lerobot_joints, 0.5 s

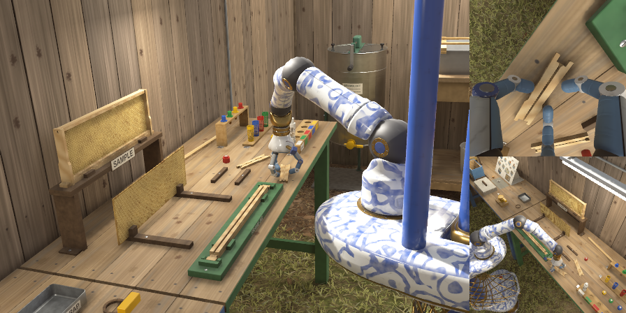R joints 9 63 -34 72 37 55 -81, 569 -270 13, 1 0 -100, 86 52 1, 47, tips 0 -31 132, 28 16 133, -27 16 132. Torso joints 576. Base. Camera -415 1164 726, 60 -72 -35, -78 -62 -6
{"j1.pos": 9.3, "j2.pos": 62.8, "j3.pos": -33.6, "j4.pos": 72.3, "j5.pos": 37.1, "j6.pos": 55.3, "j7.pos": -80.5, "grip.pos": 33, "thumb_x.pos": 0.0, "thumb_y.pos": -31.4, "thumb_z.pos": 132.4, "index_x.pos": 27.8, "index_y.pos": 15.5, "index_z.pos": 132.9, "middle_x.pos": -27.1, "middle_y.pos": 16.0, "middle_z.pos": 132.2, "t1.pos": 576.3, "forward.pos": 0.0, "left.pos": 0.0, "turn_left.pos": 0.0}

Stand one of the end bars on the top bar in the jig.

{"j1.pos": 9.8, "j2.pos": 64.3, "j3.pos": -32.8, "j4.pos": 71.8, "j5.pos": 37.4, "j6.pos": 54.1, "j7.pos": -80.6, "grip.pos": 33, "thumb_x.pos": 0.0, "thumb_y.pos": -31.4, "thumb_z.pos": 132.5, "index_x.pos": 27.7, "index_y.pos": 15.4, "index_z.pos": 133.0, "middle_x.pos": -27.3, "middle_y.pos": 16.1, "middle_z.pos": 132.3, "t1.pos": 576.2, "forward.pos": 0.0, "left.pos": 0.0, "turn_left.pos": 0.0}
